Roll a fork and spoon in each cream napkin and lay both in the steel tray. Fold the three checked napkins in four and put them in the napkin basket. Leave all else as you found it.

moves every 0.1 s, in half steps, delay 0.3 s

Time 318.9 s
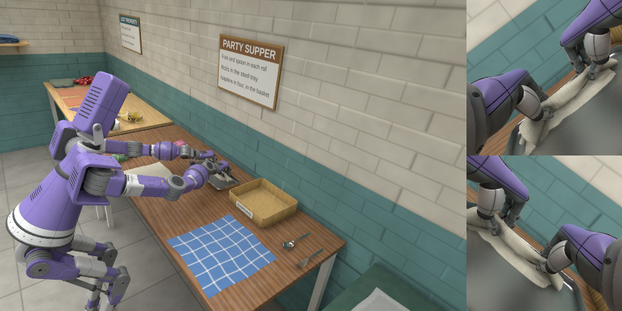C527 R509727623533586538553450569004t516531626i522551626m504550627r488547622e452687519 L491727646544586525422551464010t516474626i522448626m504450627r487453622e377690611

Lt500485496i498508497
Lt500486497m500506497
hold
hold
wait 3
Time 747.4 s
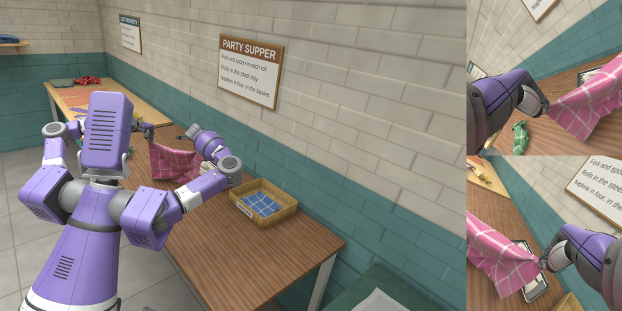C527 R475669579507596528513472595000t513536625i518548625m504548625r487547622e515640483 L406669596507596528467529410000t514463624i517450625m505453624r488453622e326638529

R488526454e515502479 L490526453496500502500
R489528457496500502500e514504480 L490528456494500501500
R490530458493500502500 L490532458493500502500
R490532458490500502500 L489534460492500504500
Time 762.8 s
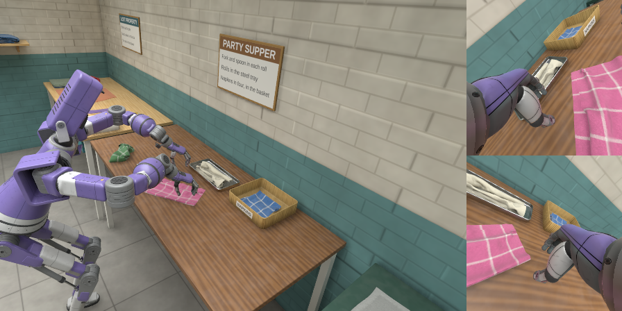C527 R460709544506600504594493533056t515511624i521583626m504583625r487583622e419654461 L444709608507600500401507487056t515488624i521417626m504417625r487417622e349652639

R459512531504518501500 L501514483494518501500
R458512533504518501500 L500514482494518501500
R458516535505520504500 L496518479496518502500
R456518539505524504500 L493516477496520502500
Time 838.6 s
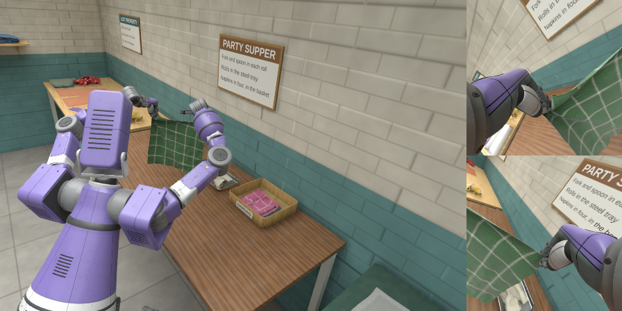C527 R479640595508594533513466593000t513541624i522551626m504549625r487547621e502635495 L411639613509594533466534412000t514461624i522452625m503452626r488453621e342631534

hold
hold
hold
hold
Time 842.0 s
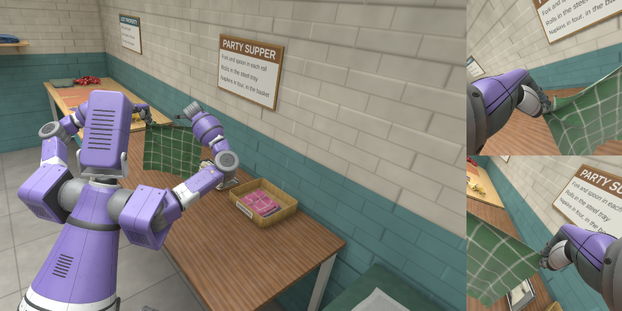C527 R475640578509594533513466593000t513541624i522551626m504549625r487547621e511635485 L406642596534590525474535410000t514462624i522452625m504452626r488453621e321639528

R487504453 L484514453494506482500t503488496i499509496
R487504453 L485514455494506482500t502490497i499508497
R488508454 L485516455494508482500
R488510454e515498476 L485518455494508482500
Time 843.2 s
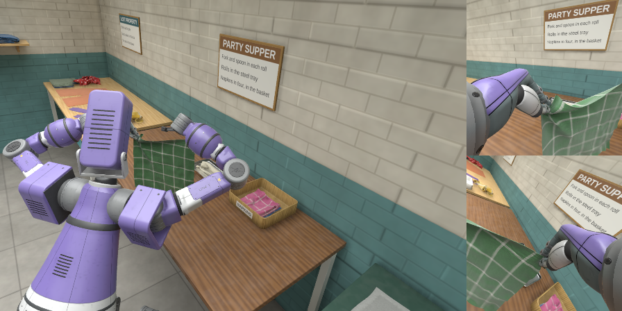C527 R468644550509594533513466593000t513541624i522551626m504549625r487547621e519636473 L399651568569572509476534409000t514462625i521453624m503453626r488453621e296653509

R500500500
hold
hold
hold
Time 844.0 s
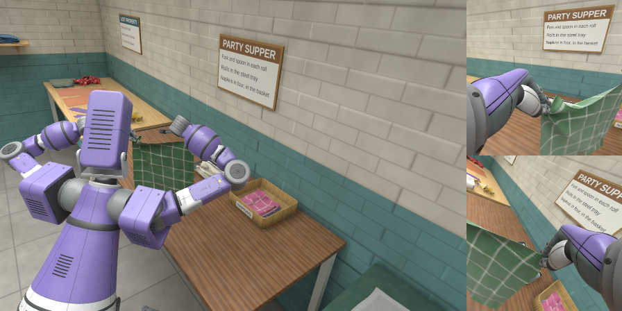C527 R467644548509594533513466593000t513541624i522551626m504549625r487547621e520636472 L398652566571570508476534409000t514462625i521453624m503453626r488453621e295653508

hold
hold
hold
hold
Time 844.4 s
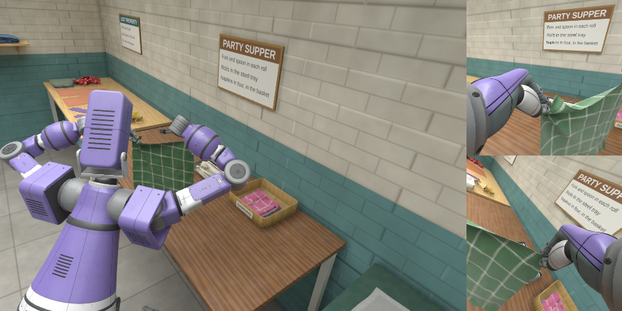C527 R467644548509594533513466593000t513541624i522551626m504549625r487547621e520636472 L398652566571570508476534409000t514462625i521453624m503453626r488453621e295653508

hold
hold
hold
hold
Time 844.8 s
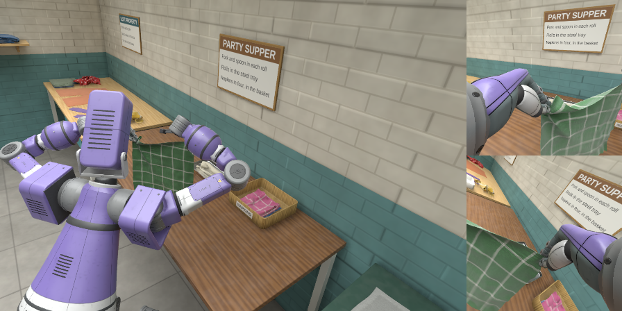C527 R467644548509594533513466593000t513541624i522551626m504549625r487547621e520636472 L398652566571570508476534409000t514462625i521453624m503453626r488453621e295653508

hold
hold
hold
hold
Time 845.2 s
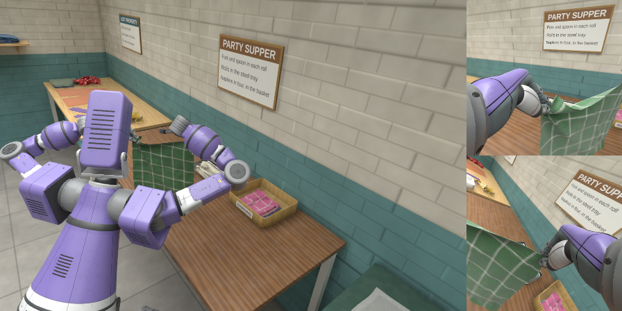C527 R467644548509594533513466593000t513541624i522551626m504549625r487547621e520636472 L398652566571570508476534409000t514462625i521453624m503453626r488453621e295653508

hold
hold
hold
hold
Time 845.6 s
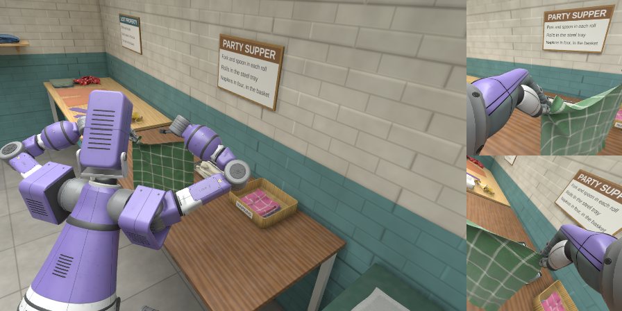C527 R467644548509594533513466593000t513541624i522551626m504549625r487547621e520636472 L398652566571570508476534409000t514462625i521453624m503453626r488453621e295653508

hold
R500508500 L500512500
R502516501497500500500 L500526500497500500500
R502524504 L500538503
R504528508494500501500 L500542510494500501500
R505532519492500501500 L504542521492500501500
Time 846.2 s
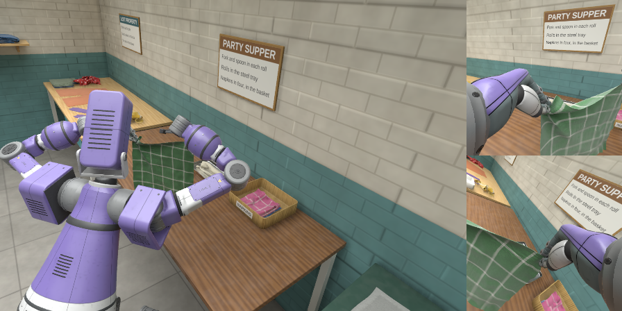C527 R467645548509594533513467593000t513541624i522551626m504549625r487547621e520637472 L398653566571570508476534409000t514462625i521453624m503453626r488453621e295654508

R509534533489500504500 L507540532490500502500
R513534547489500504500 L511536543487500503500e520498529
R515532554489500504500e488506524 L514532550487500503500
R514532555490500502500 L514528550489500504500
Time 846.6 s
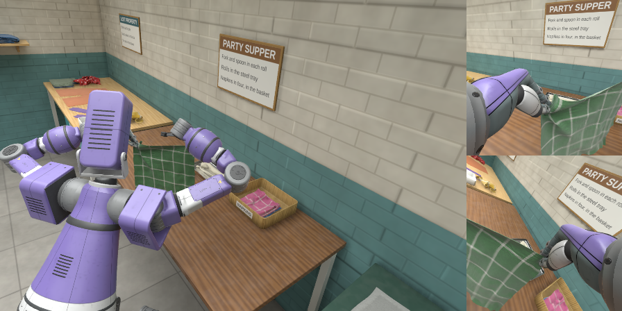C527 R468651551508596528513471595000t513541624i522551626m504549625r487547621e520640474 L399662569570571504476529407000t514462625i521453624m503453626r488453621e296656510

R514528553492500501500 L510530547492500504500t502488496i499506497
R512530551492500501500 L512530546493500502500t502489496
R512528551493500502500 L512528546493498502500
R512532551496500502500 L510530544
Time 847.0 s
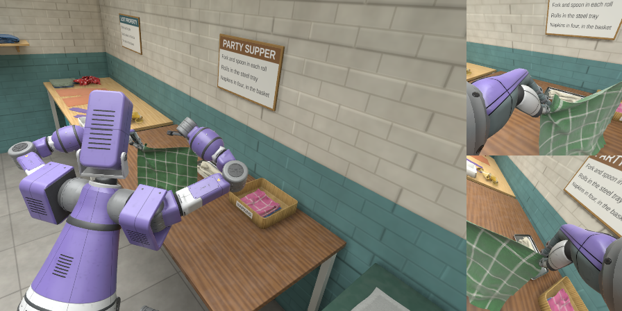C527 R471658562505598520514479597000t513541624i522551626m504549625r487547621e517642480 L401669579569573498475520405000t514462625i521453624m503453626r488453621e301656516

R513534547497500500500 L510532544496500502500
R512536546 L510534542497500500500i499505498
R512536546499500502500 L511534540
R512538546 L510536539
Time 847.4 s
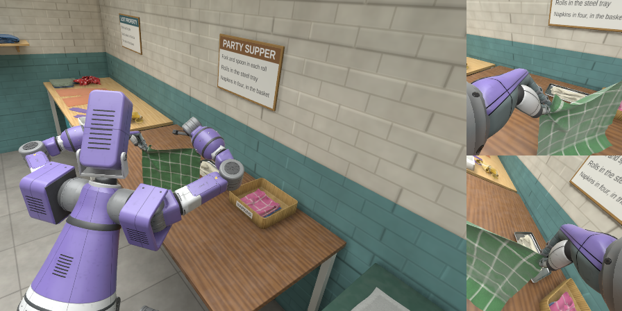C527 R474665572504599515514484598000t513542624i522551626m504549625r487547621e514645485 L404675588568573495475516405000t514463624i521454624m503453625r488453621e307658522

R510538544e485514521 L510538539499500502500
R511540543e487510515 L510538539
R511540543e484514520 L510538539500498500500
R513540541 L510538539501498498500
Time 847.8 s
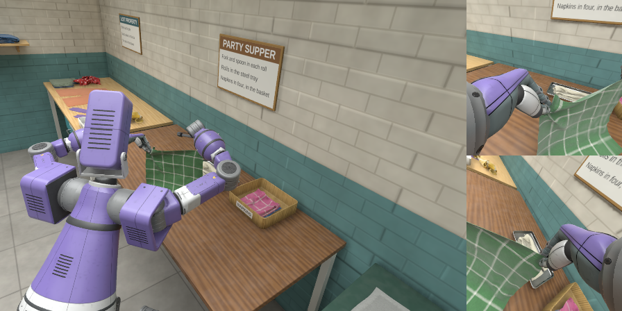C527 R476673581504599514514486598000t513542624i522551626m504549625r487547621e511648490 L406682596568573494475515404000t514463624i521453624m503453625r488453621e312661526

R510540542503500500500 L510538539503500500500
R511540540504500498500 L508538538503500500500
R510542539 L508538535
R509538536503500500500 L507538532503498500500
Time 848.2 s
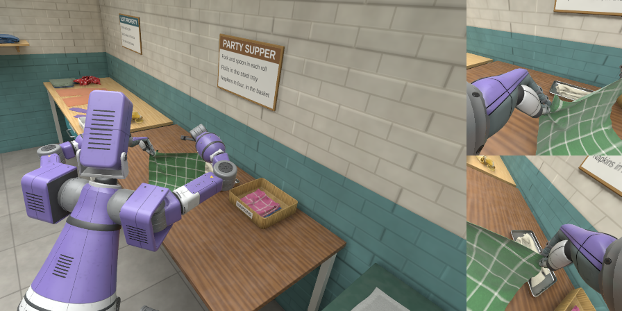C527 R479681591504599514514486598000t513542624i522551626m504549625r487547621e507652494 L408690604568573494475515404000t514463624i521453624m503453625r488453621e319665530

R507534532503500500500 L507532529
R507526523 L505524522503500500500
R503518515 L503516515
R502508507 L502508507
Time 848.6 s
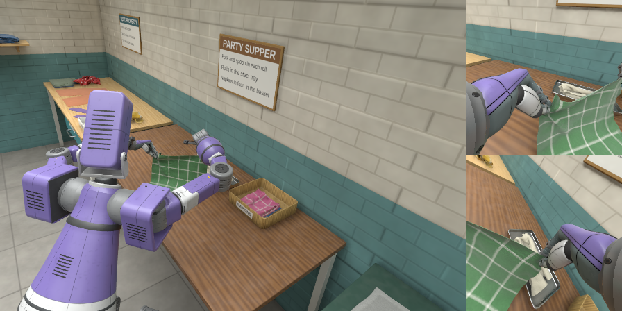C527 R481689598504599516514484598000t513542624i522551626m504549625r487547621e503656498 L410698612568573495475516404000t514463624i521453624m503453625r488453621e325670533

R500502503503500500500
hold
hold
hold
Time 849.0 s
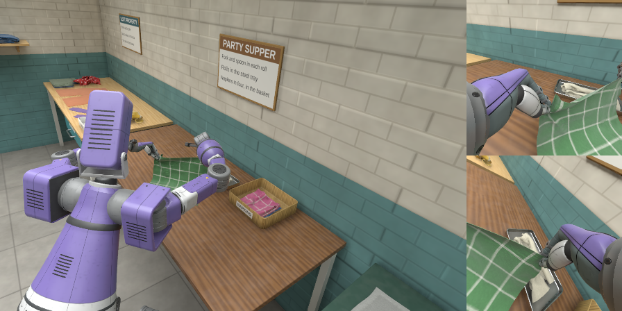C527 R481693601505599516514483598000t513542624i522551626m504549625r487547621e502657499 L410701614568573495475517405000t514463624i521453624m503453625r488453621e327672534

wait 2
R503504490501500498500 L504506498504500498500
R505508481504502498500 L508514496507500498500
R508512471507502498500 L511522493507500498500
R506514464510502498500e536506465 L510522490510500498500
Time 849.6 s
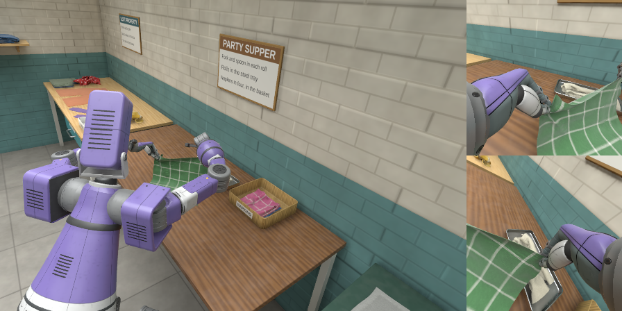C527 R481692601505598517514482597000t513542624i522551626m504549625r487547621e503658499 L411701614568573496475518405000t514463624i521453624m503453625r488453621e327672533

R501516457510500498500 L507522485511500499500
R494516457510500498500 L501520480511500499500e482500490
R490518453510500498500 L496518473511500499500
R488520454508500499500 L493516468510500500500
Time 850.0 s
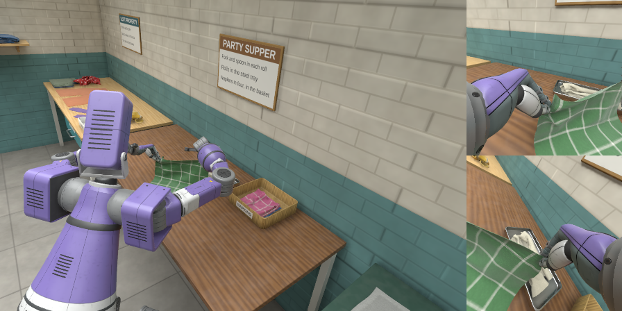C527 R483695595507597523515476596000t513541624i522551626m504549625r487547621e510659492 L413705613569572500475524406000t514463624i521453624m503453625r488453621e325675532

R487522453508500499500 L489518466510500500500
R487522456510500498500 L491516467510500500500
R487522459510500498500 L493518468509498502500
R489526460507500498500 L494520469510498503500
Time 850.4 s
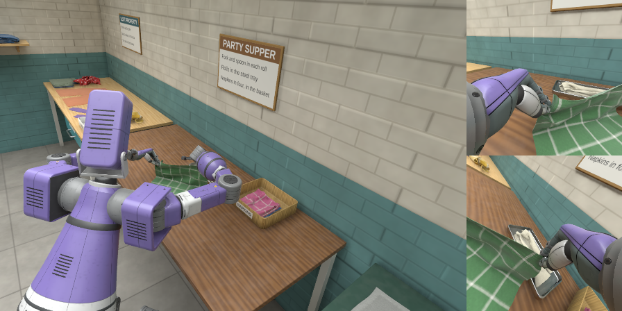C527 R481699586508595530515469594000t513541624i522551626m504549625r487547621e516663484 L412709607569572506476531408000t514463624i521454624m503453625r488453621e319674529

R490530461507500498500 L493522471510498503500
R490534461507500498500 L494522472510498503500
R490536461507500498500e513516475 L494524472510498503500
R491534464507500498500 L494522472509498502500
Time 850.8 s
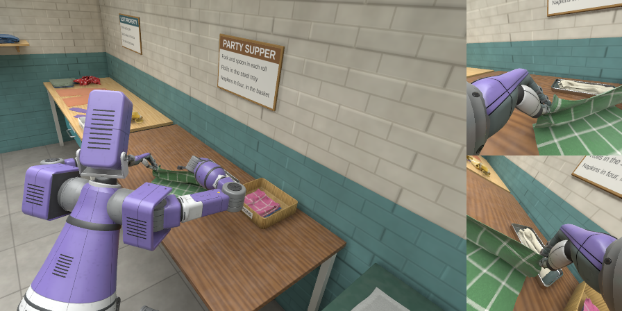C527 R478704577510593536514463592000t513541624i522551626m504549625r487547621e519668478 L410713601568572512476538411000t514463624i521454624m503453625r488453621e315682524

R492534465507500498500 L493522474509498502500
R492536465507500498500 L495520475510498503500
R492538465508500499500 L496522473509496505500
R493538468508500499500 L497522475509496505500
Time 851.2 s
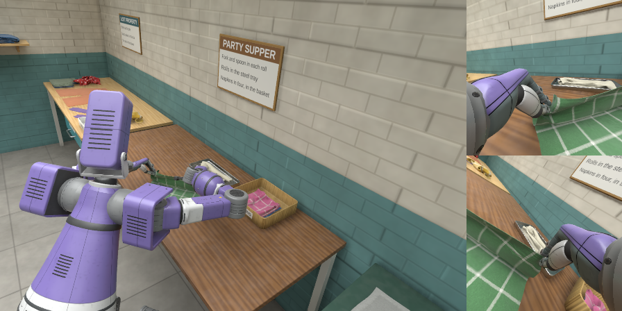C527 R476711570511590541514458590000t513541624i522551626m504549625r487547621e521672473 L409717595567572518477543413000t514463624i521454624m503453625r488453621e313690518

R494538469507500498500 L496522476509496505500
R493540471507500498500 L496520476509496505500
R493538474507500498500 L496518479507496504500
R494532479 L497516482507498504500
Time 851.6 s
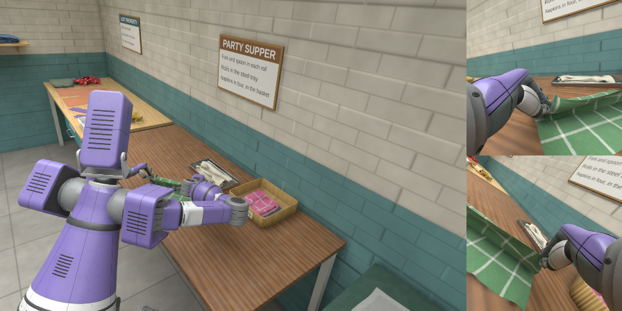C527 R475718563512588546513452587000t513541624i522551626m504549625r487547621e522677469 L408722590564573525477548415000t514463624i521454624m503453625r488453621e312698512

R496524486504500498500e499508494 L497512487
R496520489 L498508490504498501500
R499510494 L498504496
hold
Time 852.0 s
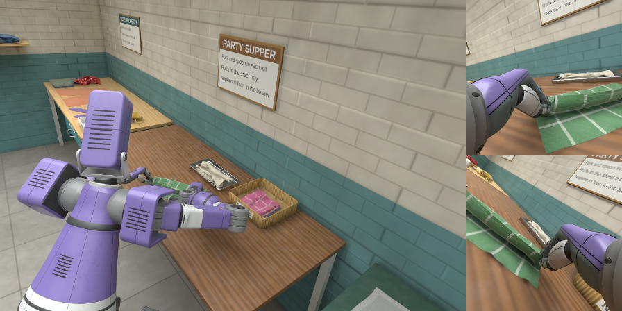C527 R473726558514586550512449585000t513541624i522551626m504549625r487547621e522681466 L407726586561573530478552418000t514463624i521454624m503453625r488453621e311703507

hold
hold
hold
hold
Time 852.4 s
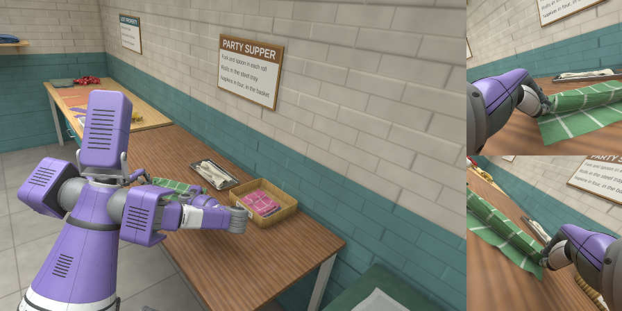C527 R473727557514585551512448584000t513541624i522551626m504549625r487547621e522682466 L406726586561573532478554418000t514463624i521454624m503453625r488453621e311704506

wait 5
R501494506 L502498504497502500500
R503484513497498500500 L502494510496502499500
R506476521496498502500 L505490517494502498500
R509468523495500503500 L508488519493504496500
R508464528493500502500 L507482523493504496500
R510462532493500502500 L507482526490504497500
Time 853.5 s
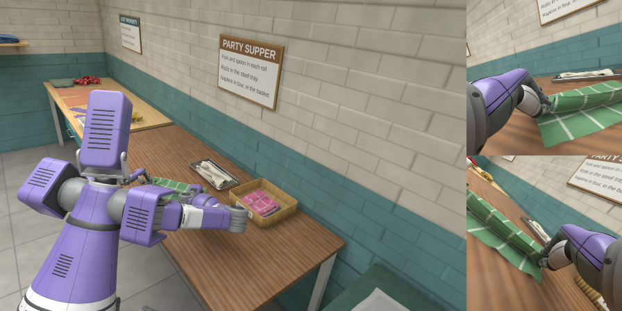C527 R474725558514586550512449585000t513541624i522551626m504549625r487547621e522680467 L407726587561573530478552417000t514463624i521454624m503453625r488453621e312702509

R511462534494498501500 L507480526490504497500
R512458539494500501500 L508476528493504496500
R513456541493500502500e495468525 L508474528493502496500
R513456541493500502500e495466525 L509474530493502496500
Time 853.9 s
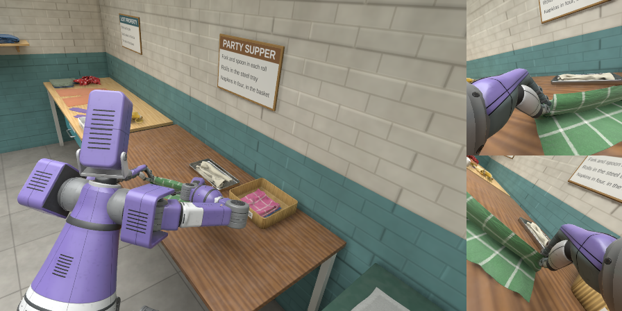C527 R476718564512588546513453587000t513541624i522551626m504549625r487547621e522676470 L409722591564573523477547415000t514463624i521454624m503453625r488453621e313695515

R512462536 L508476528493502496500e509458530
R510474526496500502500 L505482519493502496500
R504492511500500500500 L502494507498500499500
R498512493504500498500 L500508497504500501500
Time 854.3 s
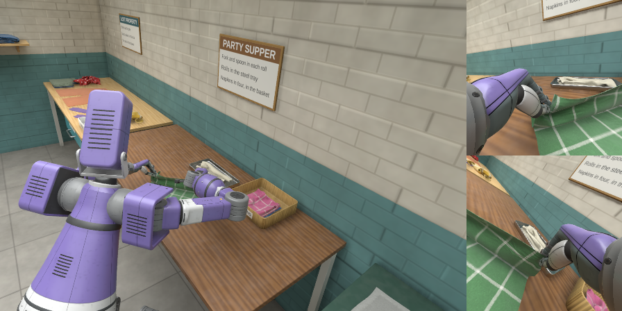C527 R478709573511590541513457590000t513541624i522551626m504549625r487547621e521670475 L411717597566573518476543413000t514463624i521454624m503453625r488453621e315687521

R495534475507500498500 L499522486510498503500
R495544468510500498500 L498526480512496504500
R492546465508500499500 L496528476509496505500t502487496i499506497
R491544467506500499500 L495524478507496504500t502488497i499505498
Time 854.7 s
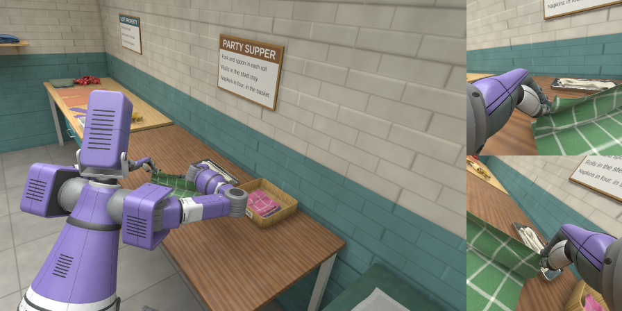C527 R479709574511590542513457589000t513541624i522551626m504549625r487547621e521671474 L411716598567572518476543413000t514463624i521454624m503453625r488453621e315689521

R491540470504500498500 L495522478507496504500
R494542472504500498500e501518486 L495522475506496505500
R493538477506500499500 L495518478506498505500
R495532481507500498500 L497514482507498504500
